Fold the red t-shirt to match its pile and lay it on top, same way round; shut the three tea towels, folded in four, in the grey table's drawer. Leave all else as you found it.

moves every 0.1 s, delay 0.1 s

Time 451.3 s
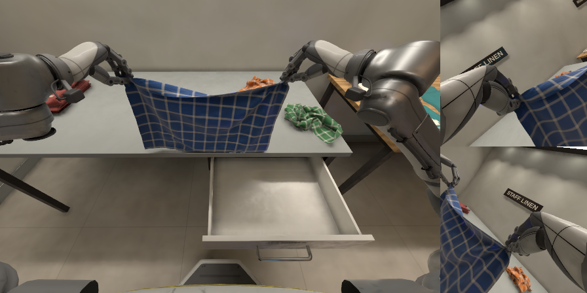C549 R545555366464579550454438564000t518548635i528557636m506552634r488551632e631586283 L429555367520579558475562425000t518456633i525439635m506441635r489445631e344532262 E500549

R500521518497500498500t502518493 L501521518496500501500t501487495
R500521520497500498500t502518493 L501520519497500501500t501487495
R501521522497500497500t502518493 L501520520497500501500t501487495e504514521
R501520523498500497500t502518493 L501520521497500502500t501487495e507513523
R500520523498500498500t502518493 L501520521497500502500t501487495e507514522
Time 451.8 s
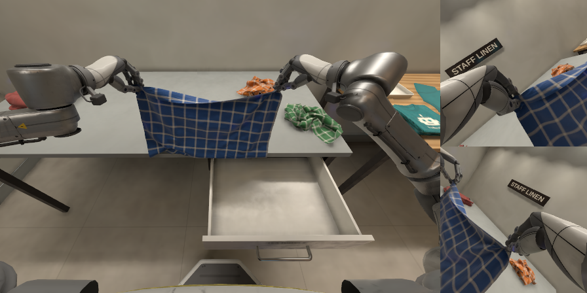C549 R545567378467583545451444567000t518548635i528557636m506552634r488551632e627588287 L429567378518583553473556421000t518456633i525439635m506441635r489445631e346540273 E500549

R500520522497501498500t502518493 L501520520497499501500t501487495e506515520
R501520521497501498500t502518493 L501520519497499501500t501487495
R501520519498500498500t502518493 L501520519497500501500t501487495
R501521518498500498500t502518493 L501520519497500501500t501487495
R501521518498500498500t502518493 L501521518498500501500t501487495
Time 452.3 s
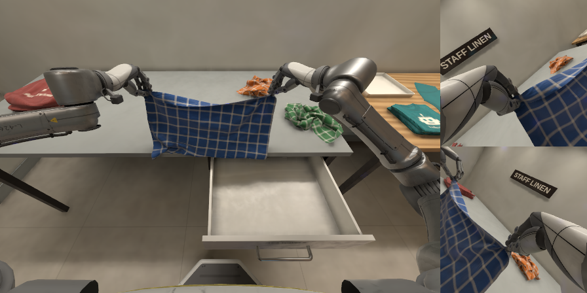C549 R545578389471587541449450570000t518548635i528557636m506552634r488551632e623589292 L429578389516587547473550418000t518456633i525440635m506441635r489445631e350546283 E500549

R500521518498500498500t502518493 L502521518498500501500t501487495
R500520518498500498500t502518493 L501520518498500501500t501487495
R501520518498501498500t502518493 L501520519497500501500t501487495
R501520519498501499500t502518493 L501520519497500501500t501487495
R500521519498500499500t502518493 L501520518497500501500t501487495
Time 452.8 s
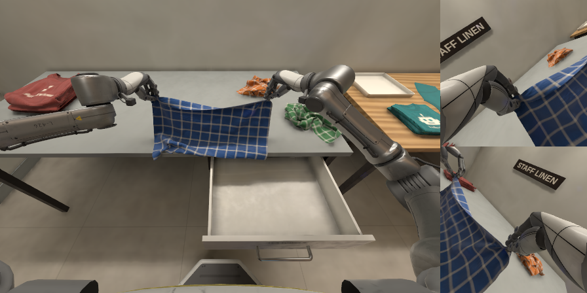C549 R546589398473589537448455572000t518548635i528557636m506552634r488551632e619590295 L430589398515589543471546416000t518456633i525440635m506441635r489445631e354551289 E500549

R501520519498500498500t502518493 L500521518498499501500t501487495e512508517
R500521518498500498500t502518493 L500520519498499501500t501487495e513510517
R501520518498500498500t502518493 L501520519498500501500t501487495e514509518
R501519517498501498500t502518493 L501519517497500501500t501487495e514510517
R500514514499501498500t502518493 L501514514t501487495e512508514
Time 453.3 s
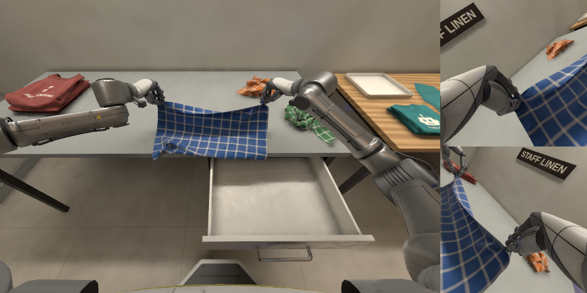C549 R546602410476592532446460574000t518548635i528557636m506552634r488551632e613591301 L430602410513592538471540413000t518456633i525440635m506441635r489445631e361557299 E500549

R500509509t502518493 L501509509499500501500t501487495
R500504504t502518493 Lt501487495
R501500500500500500500t502518493 L500500500t501487495
Rt502518493 Lt501487495
Rt502518493 Lt501487495
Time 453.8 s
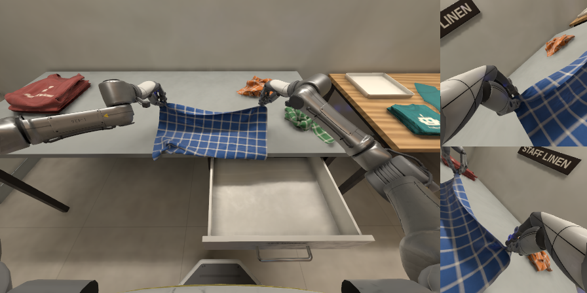C549 R546605412477592532446461575000t518548635i528557636m506552634r488551632e611591303 L430605412512592537470539413000t518456633i525440635m506441635r489445631e363558301 E500549

R500500499t502518493 Lt501487495
Rt502518493 Lt501487495
Rt502518493 Lt501487495
Rt502518493 Lt501487495
Rt502518493 Lt501487495
Rt502518493 Lt501487495
Rt502518493 Lt501487495
Rt502518493 Lt501487495 B506500500
Rt502518493 Lt501487495 B517500501
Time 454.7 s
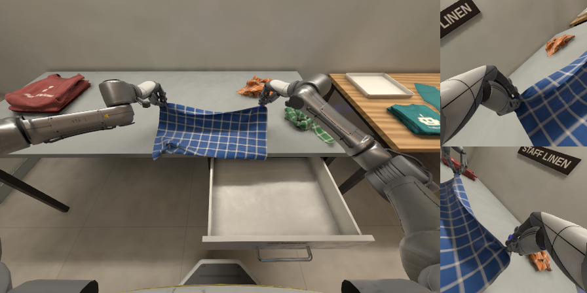C549 R546605412477592532446461575000t518548635i528557636m506552634r488551632e611591304 L430605412512592537471539413000t518456633i525440635m506441635r489445631e363558302 E500549

Rt502518493 Lt501487495 B529500501
Rt502518493 L500503503t501487495 B537501502
Rt502518493 Lt501487495 B543501502
Rt502518493 Lt501487495 B544501502
Rt502518493 Lt501487495 B542500502
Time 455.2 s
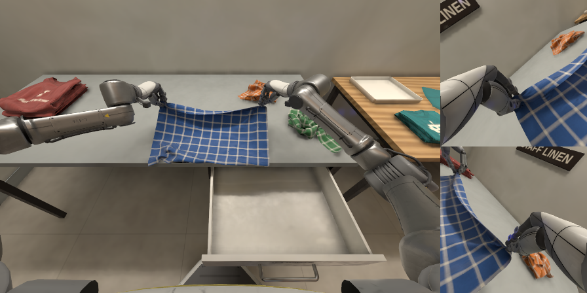C549 R546606413477592531446461575000t518548635i528557636m506552634r488551632e611591305 L430606413512592537471539413000t518456633i525440635m506441635r489445631e363558303 E500549

Rt502518493 Lt501487495 B536500501
Rt502518493 Lt501487495 B527500501
Rt502518493 Lt501487495 B515500501
Rt502518493 Lt501487495
Rt502518493 Lt501487495
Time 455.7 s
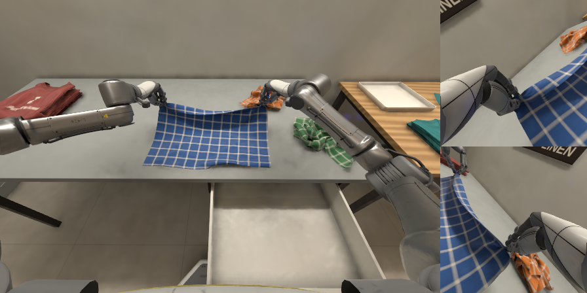C549 R546606412477592531446461575000t518548635i528557636m506552634r488551632e611591301 L430606411512592537470539413000t518456633i525440635m506441635r489445631e363558299 E500549

Rt502518493 Lt501487495
Rt502518493 Lt501487495
Rt502518493 Lt501487495
Rt502518493 Lt501487495
Rt502518493 Lt501487495
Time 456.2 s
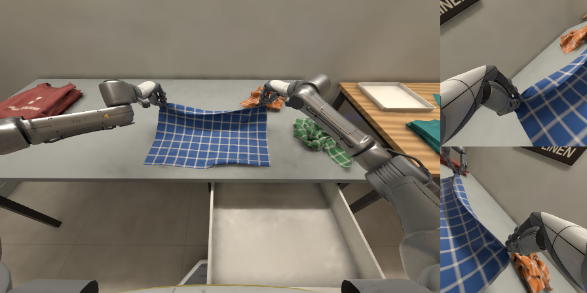C549 R546606412477592531446461575000t518548635i528557636m506552634r488551632e611591302 L430606412512592537471539413000t518456633i525440635m506441635r489445631e363558301 E500549

Rt502518493 Lt501487495
Rt502518493 Lt501487495
Rt502518493 L500499499t501487495
Rt502518493 Lt501487495
Rt502518493 Lt501487495
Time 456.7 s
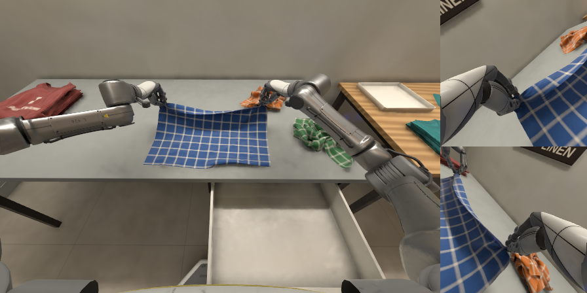C549 R546605412477592532446461575000t518548635i528557636m506552634r488551632e611591303 L430605412512592537471539413000t518456633i525440635m506441635r489445631e363558301 E500549

Rt502518493 Lt501487495
R500497494t502518493 L500497495t501487495
R499496488t502518493 L498496491t501487495
R497494481t502518493 L496494485t501487495
R496493476t502518493 L496493480500501500500t501487495
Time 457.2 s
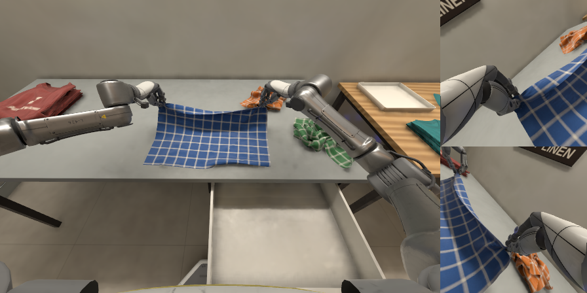C549 R546605409477592532446461575000t518548635i528557636m506552634r488551632e612592301 L429604410512592537471539413000t518456633i525440635m506441635r489445631e362557300 E500549

R496494473t502518493 L496494478t501487495
R496496472t502518493 L496496478t501487495
R497498472t502518493 L497497478t501487495
R497498472t502518493 L497499477t501487495
R498499472t502518493 L498499476t501487495
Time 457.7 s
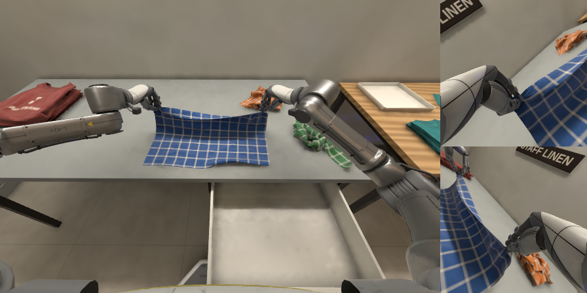C549 R543602394478592532446461575000t518548635i528557636m506552634r488551632e617596292 L427602398512592537470539413000t518456633i525440635m506441635r489445631e355555290 E500549

R498500472t502518493 L498499476t501487495
R498500472t502518493 L498500476t501487495
R498501472t502518493 L498501477t501487495
R498504473500499500500t502518493 L499504477500499500500t501487495e494500488
R499507473499498500500t502518493 L499507477500498500500t501487495e495502489
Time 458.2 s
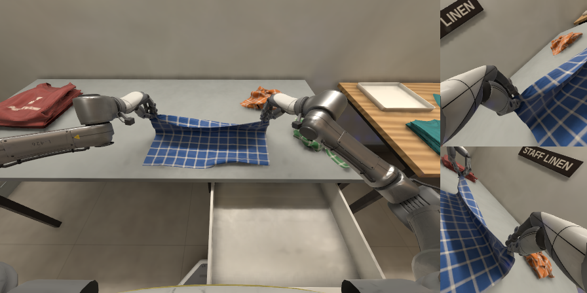C549 R542603380477592532446461574000t518548635i528557636m506552634r488551632e622600284 L426603386512592537471539413000t518456633i525440635m506441635r489445631e350555282 E500549

R499510473499497500500t502518493 L500511476499498500500t501487495
R499512474t502518493 L500512477499498500500t501487495
R499513475500498500500t502518493 L499512478500498500500t501487495
R499513476499497500500t502518493 L499513479499498500500t501487495
R499515477498497499500t502518493 L500515479498497500500t501487495
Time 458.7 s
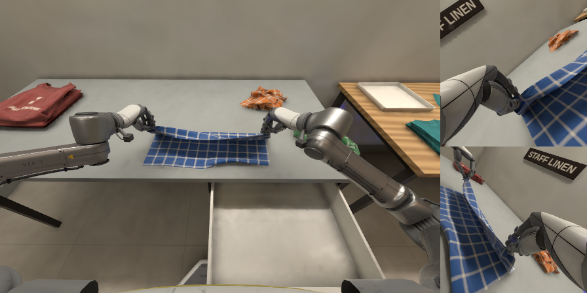C549 R541610367476592531443461572000t518548635i528557636m506552634r488551632e625603273 L425610374511592537474538411000t518456633i525440635m506441635r489445631e347558275 E500549

R499516478498497499500t502518493 L500516480498497501500t501487495
R499517479498497499500t502518493 L500517481498498501500t501487495
R500519479498498498500t502518493 L500518481497498501500t501487495
R500520481498498498500t502518493 L500519482497498500500t501487495
R499520482498497498500t502518493 L500520484497497500500t501487495e501510497
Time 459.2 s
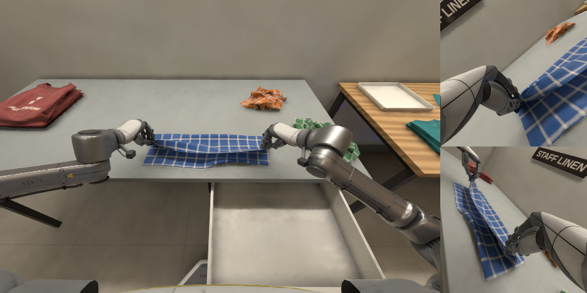C549 R541620356478594526439465571000t518548635i528557636m506552634r488551632e627606264 L425619364508594533478534409000t518456633i525440635m506441635r489445631e346563271 E500549

R499521484497496498500t502518493 L499521485497497501500t501487495e501509498
R499522485497497498500t502518493 L500522486497497501500t501487495e502511499
R499519488498498499500t502518493 L500519489497498501500t501487495
R500514491499498499500t502518493 L500514492498498501500t501487495
R500508494t502518493 L500508494t501487495
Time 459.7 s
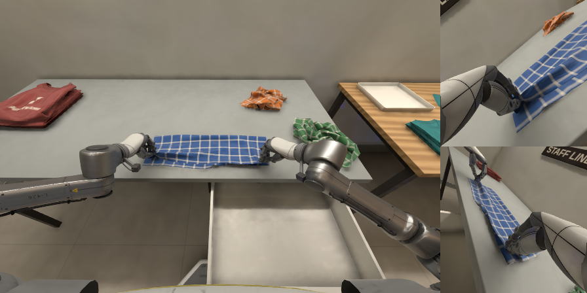C549 R540630349479595522434470569000t518548635i528557636m506552634r488551632e627607259 L424630358505595529482530406000t518456633i525440635m506441635r489445631e347568270 E500549

Rt502518493 L500503497t501487495
Rt502518493 Lt501487495
Rt502518493 Lt501487495
Rt502518493 Lt501487495
R501499499498501499500t502518493 L500499499498501500500t501487495
R500500499497502497500t502518493 L500500498497502500500t501487495
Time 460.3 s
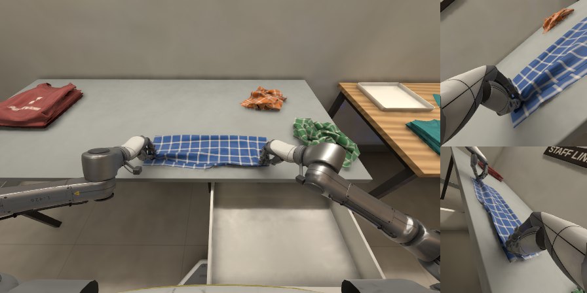C549 R540631348480596521434471569000t518548635i528557636m506552634r488551632e627608259 L424631357505596528482528406000t518456633i525440635m506441635r489445631e347568270 E500549

R500500500496504496500t502518493 L500501498495503501500t501487495
R499501500494506495500t502518493 L500501498492504502500t501487495
R499502499493507495500t502518493 L500501497491504502500t501487495
R500501499494507494500t502518493 L500501497491504502500t501487495
R500501498495505495500t502518493 L500501497493504502500t501487495
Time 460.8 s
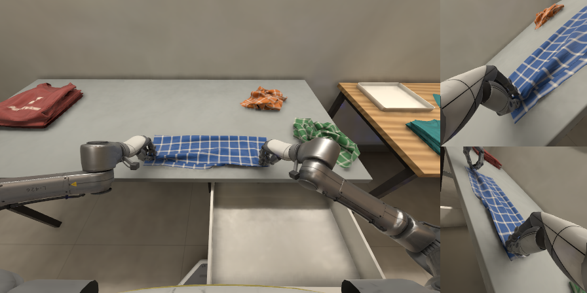C549 R540632348490599512440484578000t518548635i528557636m506552634r488551632e624609265 L424633356504599515475515404000t518456633i525440635m506441635r489445631e347562273 E500549

R500500499496504496500t502518493 L500500498495503501500t501487495
R500500499497503497500t502518493 L500500498497502501500t501487495
Rt502518493 Lt501487495
Rt502518493 Lt501487495
Rt502518493 Lt501487495
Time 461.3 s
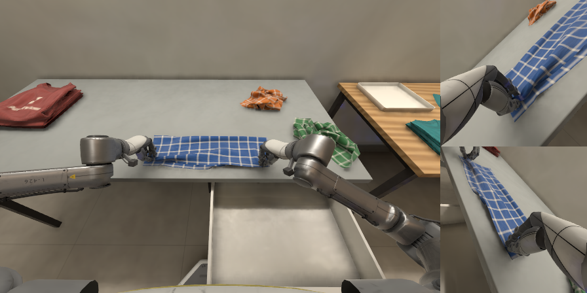C549 R540633348495600508443490581000t518548635i528557636m506552634r488551632e623609268 L424633355503599510472510405000t518456633i525440635m506441635r489445631e347560275 E500549

Rt502518493 Lt501487495
Rt502518493 Lt501487495
Rt502518493 Lt501487495
R500500499t502518493 Lt501487495
Rt502518493 Lt501487495
R500500499t502518493 Lt501487495
Rt502518493 Lt501487495
Rt502518493 Lt501487495
Rt502516493i495487495m500498499r500501500 L500499498t501489496i498508497m500503499r500499500
R501500498t500503497i497498498m501507500r500510501 L500499497t499499499i499500499m501496500r500492501
R502499497t497485500i498511500m501518502r500518501 L499499496t497513501i500489500m501486501r500484501
R503499496t496477500i498519499m500521502r500521501 L499499496t497520501i500484500m500484500r500481500
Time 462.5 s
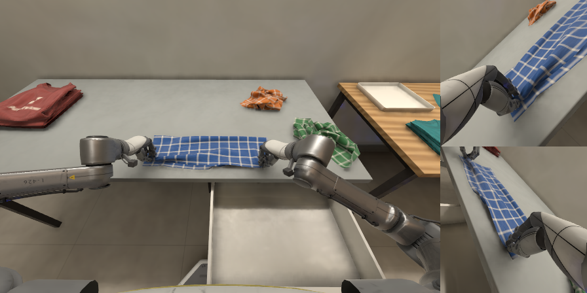C549 R541633347495600508443490581000t518545634i526560636m507560635r488561632e623609268 L424633355503599510472510405006t517458633i524437635m507436635r489437632e347559274 E500549

R502499496t496477500i499519499m500517501r500512499 L500499496i501486500m500487500
R502499497t498488499i499510499r500509499 L500499496i500493500r500493499
R502499497 L499499497r500497500
R502500496 L499499497
R503500496t500500501 L499499496
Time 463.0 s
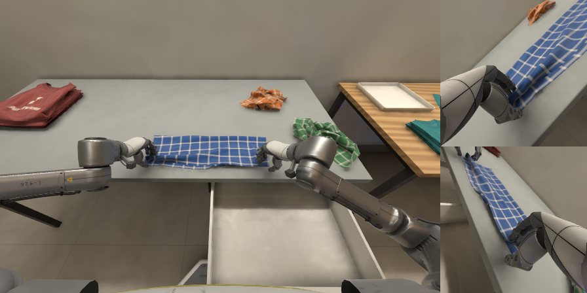C549 R542633346495600508443490581037t514524634i525577635m507577636r488577632e624609266 L423633353503599510472510405037t514476634i525423635m507423635r489423631e347559273 E500549

R503499497 L499499496
R502499497t500501500 L500499496
hold
hold
hold
R500487499 L500489499
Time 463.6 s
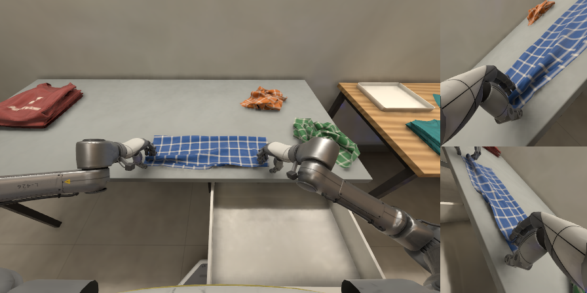C549 R542633345495600508443490581036t514525634i525577635m507577636r488578632e624609265 L423633352503599510472510405037t514476634i525423635m507423635r489423631e346559272 E500549

R500476499500499501500 L500478499
R499471500500497500500 L500475499500503500500
R495474502500496500500 L500480500499507500500
R485479507500493500500 L500486500499511500500
R474485512500491500500 L500492501499514500500
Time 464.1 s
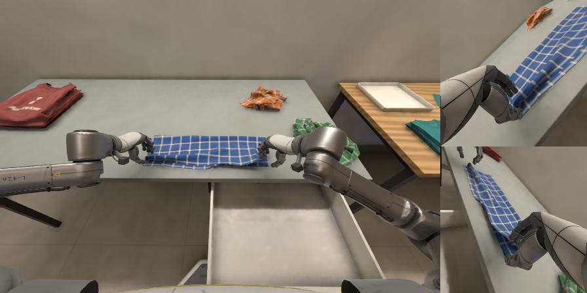C549 R540621346494599508439490579036t514525634i525577635m507577636r488578632e625602274 L423624352503600509465509407037t514476634i525423635m507423635r489423632e345550271 E500549

R464489516500490500500 L499495501499516500500
R458492518500490500500 L499496501500516500500
R456494518500490501500 L500497501500515500500
R457496518500491501500 L500497501499515501500
R459497518500491500500 L500498501499514501500e505482511
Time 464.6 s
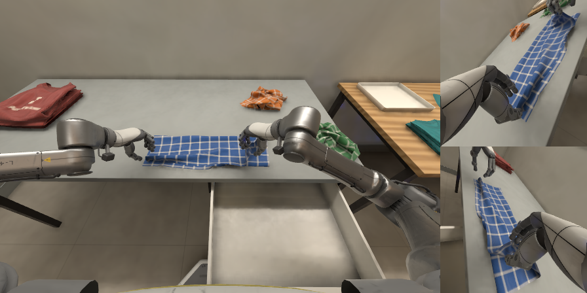C549 R522617354493600506427491568036t514525634i525577635m507577636r488578632e615601291 L423622353505600507443508419037t514476634i525423635m507423635r489423632e345544271 E500549

R460498518501492500500 L500498501500512500500
R459499519501492500500 L501498500500512500500
R458499520500492500500 L502499499499512501500
R458499521500492500500 L502499500499512502500
R457499522500492500500 L501499500499512501500
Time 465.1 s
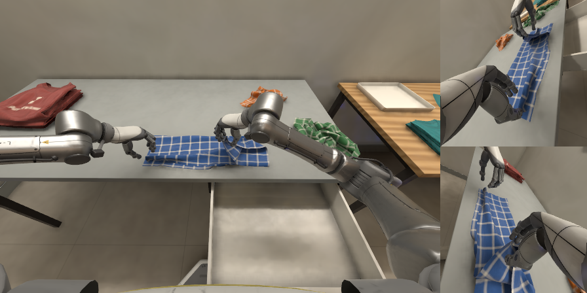C549 R498617366494600504416492554036t514525634i525577635m507577636r488578632e593598312 L423622353505600504423507436037t514476634i525423635m507423635r489423632e348534277 E500549

R456499522500492500500 L502498499499512501500
R456499520501493500500 L502498499499512502500
R456499519501493500500 L502499500499512502500
R455499518501492500500 L502499500499512501500
R455499515500492500500 L502499500499512501500
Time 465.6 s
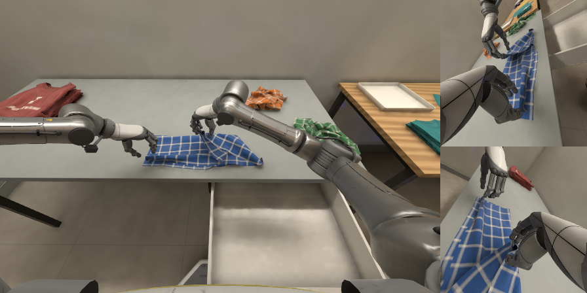C549 R474617377495600502409494541036t514525634i525577635m507577636r488578632e570590324 L423622354504600502411504455037t514476634i525423635m507423635r489423632e351531282 E500549

R455499512500493500500 L503498500500512501500
R455499509501494500500 L503498499500512501500
R455500507501494500500 L503499500499512501500
R455503505501496499500 L503499500499512501500
R455506504501497499500 L503499501499513501500e507504514
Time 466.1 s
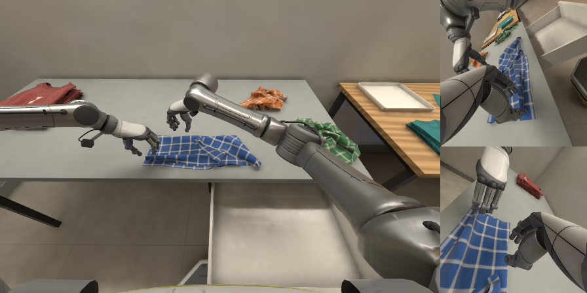C549 R450617383496600500404496529036t514525634i525577635m507577636r488578632e545581328 L424622354503600501403503476037t514476634i525423635m507423635r489423632e353533286 E500549

R454508503501498499500 L502500501500513501500
R456510501500498499500 L503500501500512501500
R464509499e455479494 L503500500500509501500
R474506499e468479496 L502500500500507501500
R488502500
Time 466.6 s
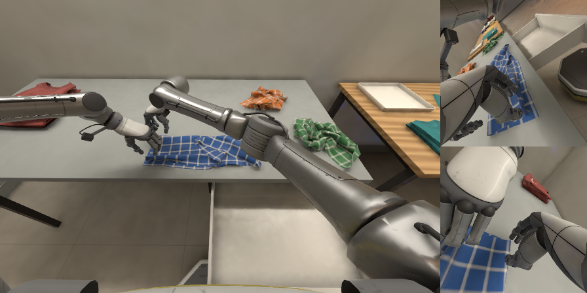C549 R429622384499600499403499525036t514525634i525577635m507577636r488578632e524574326 L425622354502600500400502495037t514476634i525423635m507423635r489423632e356535290 E500549

R497500499501500501500
R502500499
hold
hold
hold
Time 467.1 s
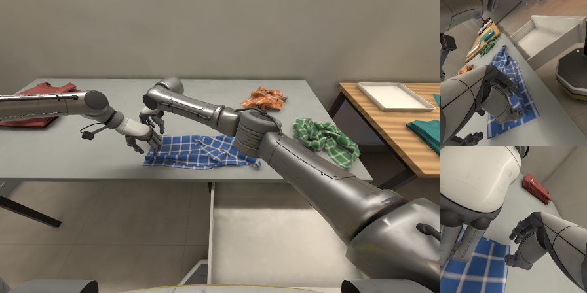C549 R425623385498600500403499525036t514525634i525577635m507577636r488578632e520571326 L425623355501600500400501498037t514476634i525423635m507423635r489423632e356535291 E500549

R502498498
hold
R502498498
hold
hold
R508492499501501500500t500498500i500501500m500502500r500502500e508494505
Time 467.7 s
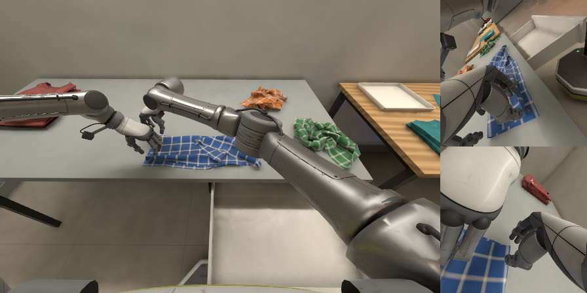C549 R425622385498600500403498525036t514525634i525577635m507577636r488578632e520571326 L425623355501600500400501498037t514476634i525423635m507423635r489423632e356535291 E500549

R516485499501502500500e521490511
R526482499500504501500e533495512
R532484498500505502500e538501511
R536489498499506501500
R537495498499507500500
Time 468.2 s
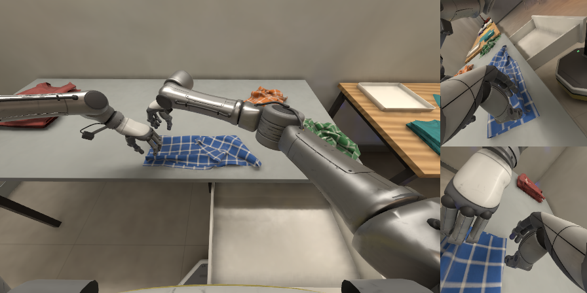C549 R438615384497600502405497533040t514523634i525578635m507579636r488580632e539570331 L425623355501600500400501498037t514476634i525423635m507423635r489423632e356535291 E500549

R538500497499507500500e535513501
R539501497499507499500e535516497
R541500496499507499500
R542500495499507499500
R544501494500507500500
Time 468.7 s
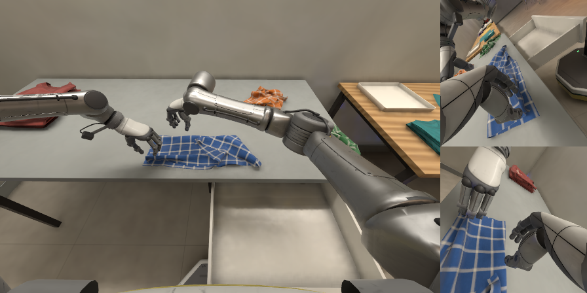C549 R459616383498600501411497545040t514523634i525578635m507579636r488580632e560577330 L425622355501600500400501498037t514476634i525423635m507423635r489423632e356535291 E500549

R543502494500507500500
R537501495499505499500
R527501496499504499500
R515500497
hold
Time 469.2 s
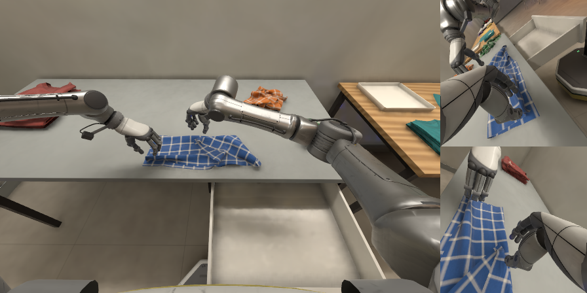C549 R474617381498600501415497553040t514523634i525578635m507579636r488580632e574580327 L425622355501600500400501498037t514476634i525423635m507423635r489423632e356535291 E500549

hold
hold
hold
R500499499500499500500t500502500i500499500m500498499r500497500 L501498499500497500500t500498500i500501500m500501500r500502500
R500499499500498500500t501505500i500496500m500495499r500495500 L500498499500494500500t500499500i501500500m499500500r500503500
